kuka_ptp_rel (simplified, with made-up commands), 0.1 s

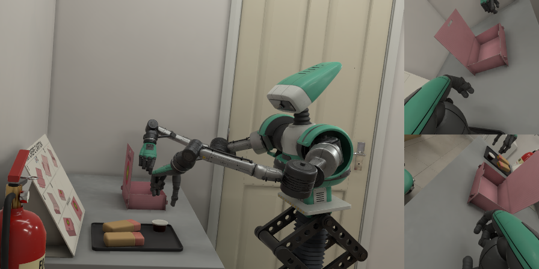R joints 67 35 -16 53 70 -105 -81, 594 -356 60, 0 -5 -100, 14 99 -5, 27, tips 16 17 106, 16 76 108, 6 43 75, -10 40 66, -22 39 60. L joints 81 51 -64 83 100 -61 -36, 612 185 99, 7 -10 -99, -50 86 -12, 76, tips 15 -1 124, 23 -93 125, 6 -92 125, -10 -40 66, -22 -39 60. Torso joints 198. Base. Camera 870 1698 498, -23 -97 -11, -97 22 10

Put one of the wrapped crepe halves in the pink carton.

R: PTP_REL {A1 0.06, A2 -0.02, A3 -0.02, A4 -0.07, A5 -0.02, A6 0.00, A7 -0.02}
R: GRIP(27.0)
L: PTP_REL {A1 1.79, A2 -0.04, A3 -2.42, A4 -2.60, A5 0.86, A6 -1.65, A7 -1.79}
L: GRIP(76.1)
